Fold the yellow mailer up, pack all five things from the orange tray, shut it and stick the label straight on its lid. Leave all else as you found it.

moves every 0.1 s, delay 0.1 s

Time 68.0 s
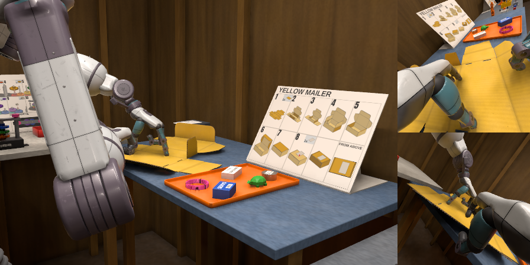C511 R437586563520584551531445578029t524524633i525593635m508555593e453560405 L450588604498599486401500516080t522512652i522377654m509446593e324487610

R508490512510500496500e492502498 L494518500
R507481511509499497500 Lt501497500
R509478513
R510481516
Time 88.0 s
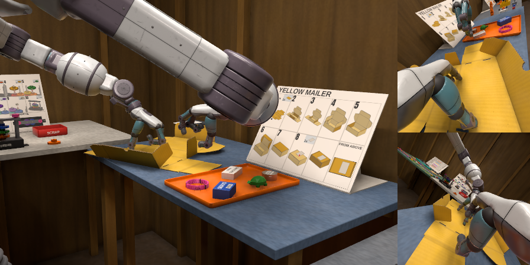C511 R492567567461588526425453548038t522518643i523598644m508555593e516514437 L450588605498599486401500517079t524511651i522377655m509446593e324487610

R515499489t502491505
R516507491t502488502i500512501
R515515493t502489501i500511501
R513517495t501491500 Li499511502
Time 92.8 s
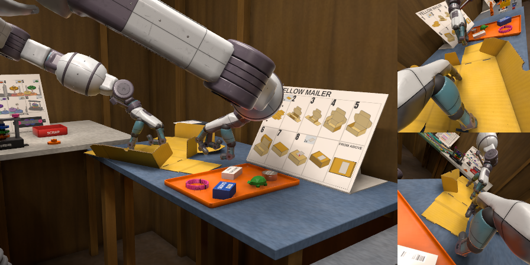C511 R509585568488599508417486554030t524524633i525592635m508555593e518510448 L450588604498599486401500517080t523512651i522377654m509446593e324487610

R501518501
R501514501
R502510501
R502507502
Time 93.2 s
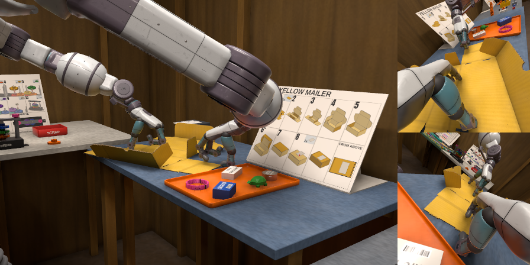C511 R510591567488599508417485554030t524524633i525592635m508555593e516513449 L450588604498599486401500517080t523512651i522377654m509446593e324487610

hold
R501503501
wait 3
R501504502
R501506502t500500501
hold
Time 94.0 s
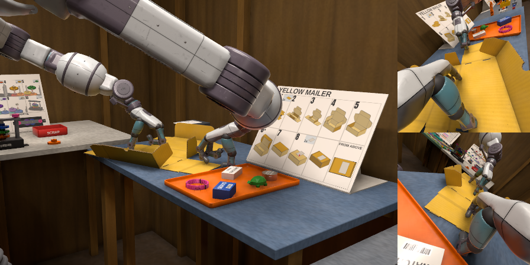C511 R510592567489599508417486554029t524524632i525592635m508555593e516514449 L450588604498599486401500517080t523512651i522376654m509446593e324487610

hold
Li501511502
Rt500499502
Rt500498502 Lt502497501
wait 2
R497505503
R492505505t499498501
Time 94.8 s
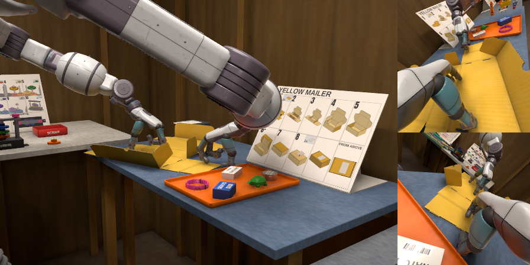C511 R510592568489599507417487554030t524524633i525592635m508555593e516513449 L450588604498599486401500517079t523511651i522376654m509446593e324487610

R490505506e500500502
R491505506e500500503
R496502504503499505500
R498499502506499511500
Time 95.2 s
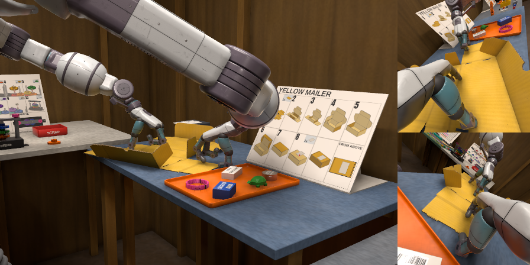C511 R507592569489599508417486554032t524521634i525592635m508555593e516513450 L450588604498599486401500517079t523511651i522376654m509446593e324487610

R499497502509500515500t500502500
R499495502510500516500 Lt501498500
R498493503510500516500t501503499
R497492504510500515500t501504498 Li500511502
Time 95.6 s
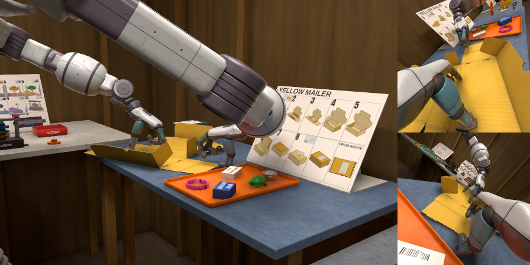C511 R507588569467592522423460550032t524521635i525592635m508555593e513519448 L450588604498599486401500517080t523512651i522377654m509446593e324487610

R495492505508500513500 Lt501497501
R492493506505500510500t501505498
R490492507503500506500t501504498
R488491508t500504498
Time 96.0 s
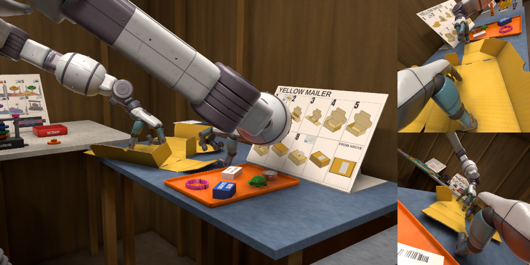C511 R506583569455585529429447546030t525523633i525592635m508555593e510522448 L450588605499599486401501517081t523513651i522379654m509446593e323487610

R490494508e502498500 Li500509502
R492500506
hold
Rt500500502 Li501509502
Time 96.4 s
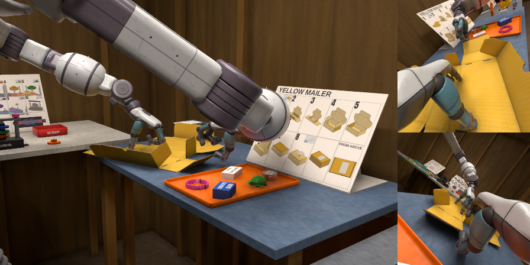C511 R505580570455584529429446546027t524526631i525592635m508555593e512521447 L449588604499599486401501517080t522513651i521379655m509446593e323487610

hold
Rt500498503
hold
Rt500498503
R494505506t499498503 Lt503496501
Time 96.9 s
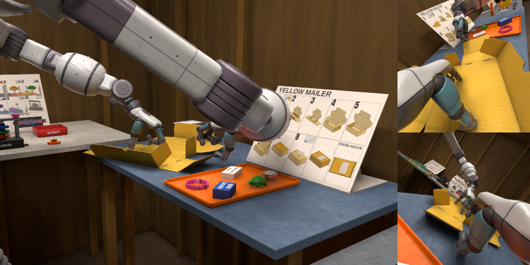C511 R505580570455584529429446546028t524525632i525592635m508555593e512521447 L449588605499599486401501517080t522513651i521379655m509446593e323487610

R490499509499500500500
R484493512499500499500 Li502509502
R477492516499500498500
R474494518498500498500
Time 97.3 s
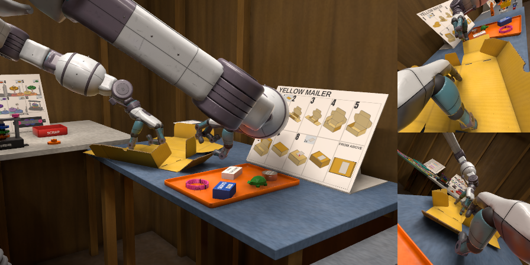C511 R501577572457586528428449547030t524523634i525592635m508555593e512520447 L450588605499599486401501517080t523513651i522379655m509446593e323487610

R478494518498500498500
R483495513499500498500t497498504i499502503
R498491496499500499500t499492511i498503507e506492491 Lt502497500
R515482481t495488516i497508514e512485478
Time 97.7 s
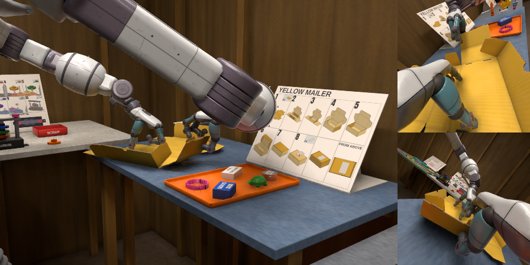C511 R492574578460588526426452548033t522521637i524594637m508555593e513518448 L449588605499599486401501517079t524512651i523378655m509446593e324487610

R519481477500500500500t497492514i498510516 Li500509502
R513486481t495496508i499508511 Lt503497501
R510495484t499497503i500510505 Lt503496501
R510504485t502494500i500511501 Lt503496501
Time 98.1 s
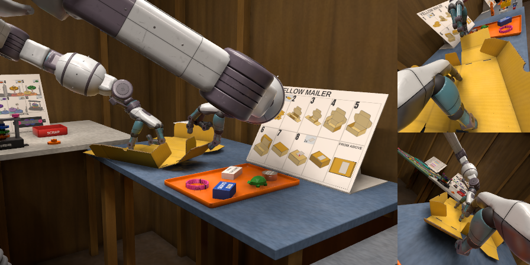C511 R499566568461588526426453548050t517510653i521605654m508555593e517514439 L450588605499599486401501517080t523513651i522379655m509446593e323487610

R510513486t505490499i500512500
R510517489500499500500t504490500 Li500508501
R506514495t502493500i500503500 Li500508501
Li500507501
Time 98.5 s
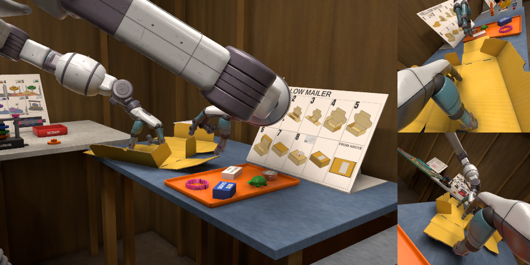C511 R502571562461588526426453547066t522500653i521618655m508555593e516515436 L449588605499599486401501517080t523513651i522379655m509446593e323487610

R501502502499500500500
Li500508502
hold
Li500509502
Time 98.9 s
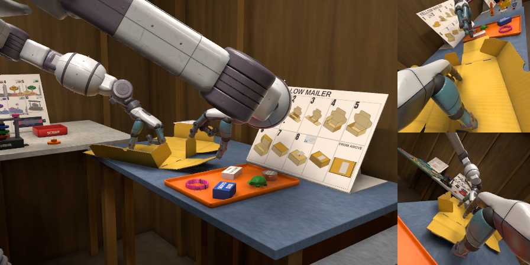C511 R502571562461588525426453548068t522498653i521618655m508555593e516515436 L449588605498599486401501517080t523512651i522378655m509446593e324487610

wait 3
Li501508501
hold
hold
Li500508502
Li500509502
Li500510502
hold
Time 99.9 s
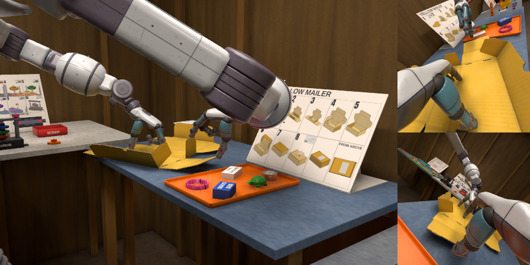C511 R502571562461588525426453548068t522498653i521618655m508555593e516515436 L449588605499599486401501517080t523512651i522379655m509446593e324487610

hold
hold
hold
hold
hold
hold
hold
hold
hold
hold
hold
hold
hold
Li501509502
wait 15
Li500509502
hold
hold
R507521501t499503500i500499500
R512537502t499506500i500495500e494510512
R503533505498500498500t500509500i500492500e496507512
R493515510497500495500t500511500i500490500 Li501508501
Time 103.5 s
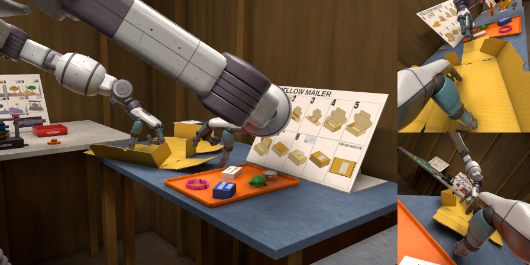C511 R505581562460588525426453548062t521502653i521615655m508555593e514517438 L449588605498599486401501517080t523512651i522379655m509446593e324487610

R486507511496500493500t500510497i500490498
R485507511495500493500t500510492i500489492 Li500507501
R490506508494500491500t500504497i500496497
R495506506493500489500t500502495i500497494 Li500508502
